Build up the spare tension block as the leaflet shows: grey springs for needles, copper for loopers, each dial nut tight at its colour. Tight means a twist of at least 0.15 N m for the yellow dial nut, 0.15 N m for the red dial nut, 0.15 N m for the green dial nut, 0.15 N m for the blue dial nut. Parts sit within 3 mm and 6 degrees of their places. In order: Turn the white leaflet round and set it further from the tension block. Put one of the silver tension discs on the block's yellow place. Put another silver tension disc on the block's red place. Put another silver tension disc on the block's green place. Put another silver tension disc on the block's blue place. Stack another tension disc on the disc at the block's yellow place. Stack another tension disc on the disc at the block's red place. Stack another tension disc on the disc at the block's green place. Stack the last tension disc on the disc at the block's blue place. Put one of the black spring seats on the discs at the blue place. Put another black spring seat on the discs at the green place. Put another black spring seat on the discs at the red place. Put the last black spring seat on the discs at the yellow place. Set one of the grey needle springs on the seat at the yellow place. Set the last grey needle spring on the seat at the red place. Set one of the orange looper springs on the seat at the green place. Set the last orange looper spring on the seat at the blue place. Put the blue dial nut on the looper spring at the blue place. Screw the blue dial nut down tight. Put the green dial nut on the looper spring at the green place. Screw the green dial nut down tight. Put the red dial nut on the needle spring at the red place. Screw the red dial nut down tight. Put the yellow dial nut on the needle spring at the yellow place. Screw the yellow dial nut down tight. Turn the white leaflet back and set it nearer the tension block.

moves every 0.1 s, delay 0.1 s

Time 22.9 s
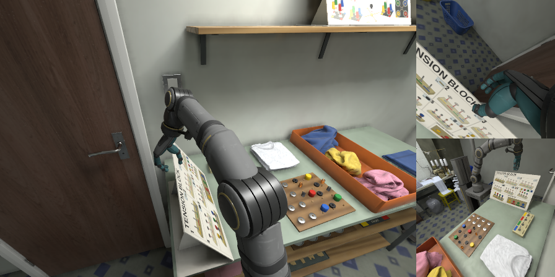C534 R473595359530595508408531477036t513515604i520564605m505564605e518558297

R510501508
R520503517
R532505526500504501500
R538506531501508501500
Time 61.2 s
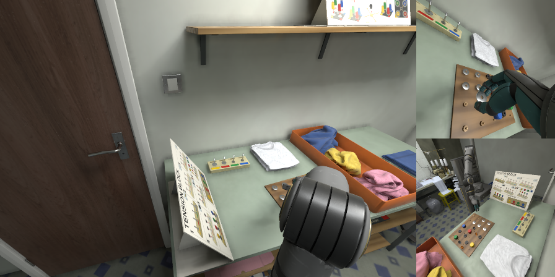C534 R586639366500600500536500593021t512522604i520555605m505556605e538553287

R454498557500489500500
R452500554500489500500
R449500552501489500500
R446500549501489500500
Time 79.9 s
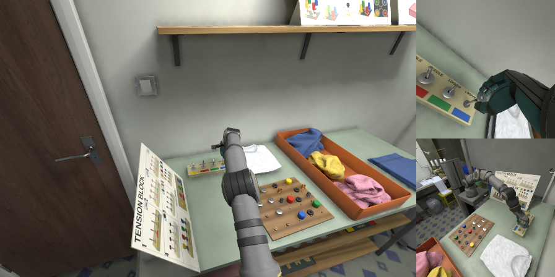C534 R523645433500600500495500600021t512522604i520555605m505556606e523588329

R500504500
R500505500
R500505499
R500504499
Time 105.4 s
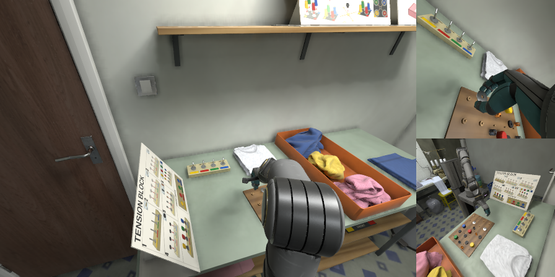C534 R550640379500600500510500599021t513523604i520557606m505557605e531553289

R448495546500496500500
R447498546500496500500
R447500546501496500500
R446500546501496500500
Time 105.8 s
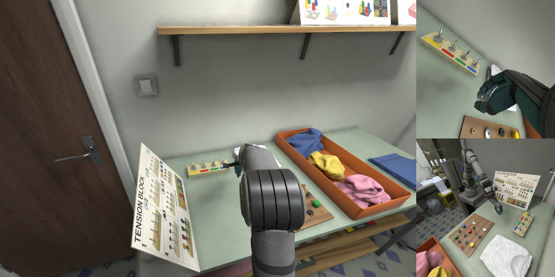C534 R534638394500600499506501600021t513523604i520557606m505557605e524557298

R447500545501495501500
R447500545501495501500
R448500545501496501500
R450500543501496500500
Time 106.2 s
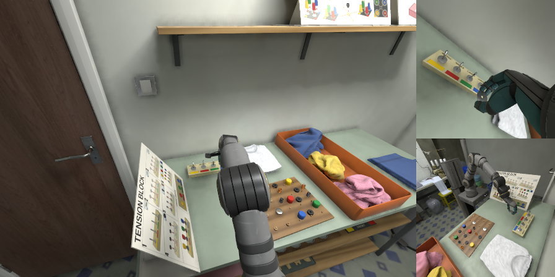C534 R516638409500600500501500600021t513523604i520557606m505557605e517565309

R454501540500496500500
R463508532
R473516524501498501500
R483520515
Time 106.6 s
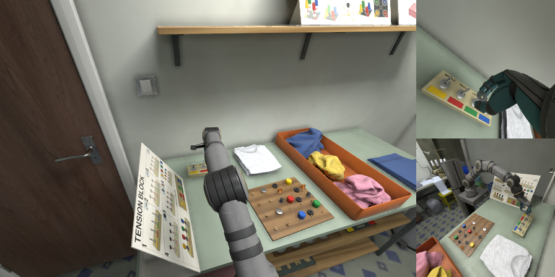C534 R501638423501600499497501600021t513523604i520557606m505557605e511578320

R492520508501499501500
R497513504
Rt500510498
hold
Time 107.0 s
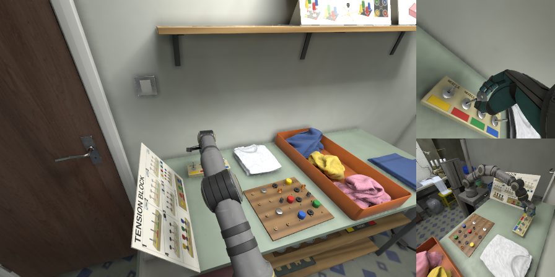C534 R497644426500600500496500600021t513523604i520557606m505557605e510585324

R501501500
hold
hold
hold
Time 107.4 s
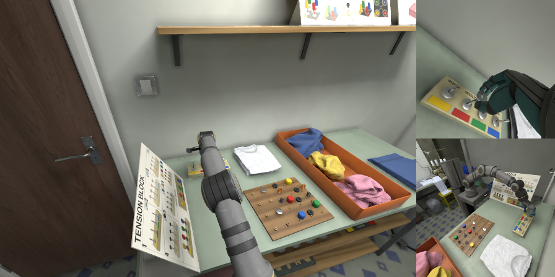C534 R496645427500600500495500600021t512523604i520557606m505557605e510585324

hold
R501499499
hold
hold
hold
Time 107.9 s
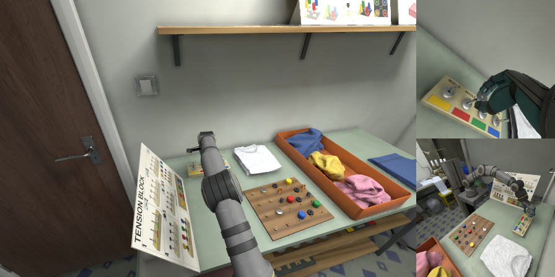C534 R497645427500600500495500600021t512523604i520557606m505557605e510585324

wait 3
R501501500
R500503499
R500505499
R500505499
R500505499
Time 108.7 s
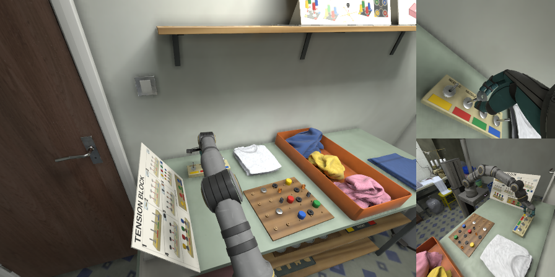C534 R497646426500600500495500600021t512523604i520557606m505557605e510585324

R500504499
R500504499
hold
R501502500
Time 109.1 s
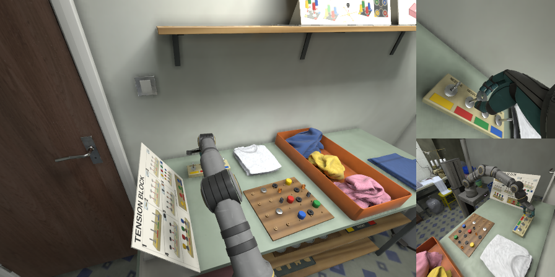C534 R496648426500600500495500600021t512523604i520557606m505557605e510585324

hold
R501501501
R501501501
R501501501
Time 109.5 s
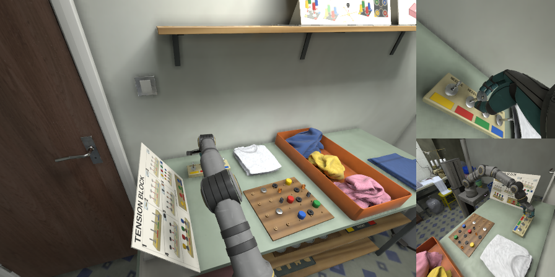C534 R496648426500600500495500600021t512523604i520557606m505557605e510585324

R501502500
R501503500
R500505500
R500507500
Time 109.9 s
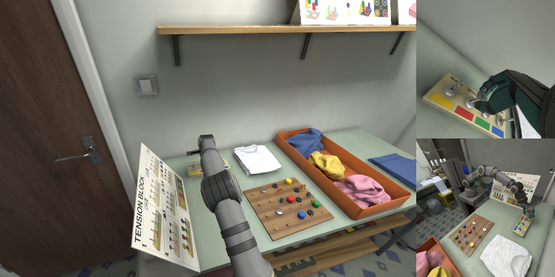C534 R497649426500600500495500600021t512523604i520557606m505557605e510585324

R500507499
R500506499
R500504499
R500503500
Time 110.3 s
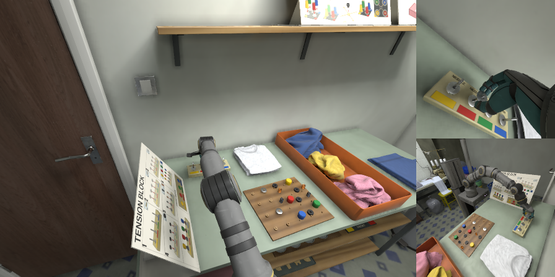C534 R496651426500600500495500600021t512523604i520557606m505557605e510586324

R501502500
R501501501
hold
R500500501
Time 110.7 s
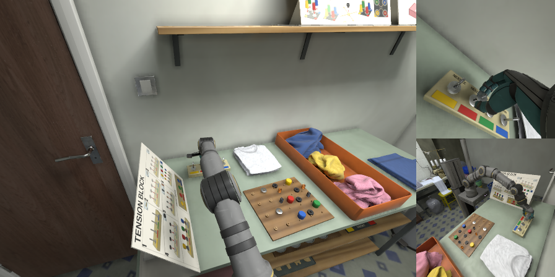C534 R496652426500600500495500600021t512523604i520557606m505557605e510586324

R500500500
R500501499
R501501499
hold
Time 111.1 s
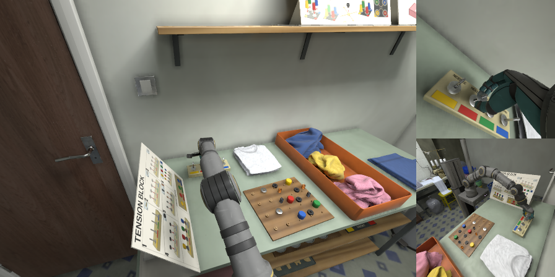C534 R496653426500600500495500600021t512523604i520557606m505557605e510586325

R501501500
R501503500
R501506500
R501510500
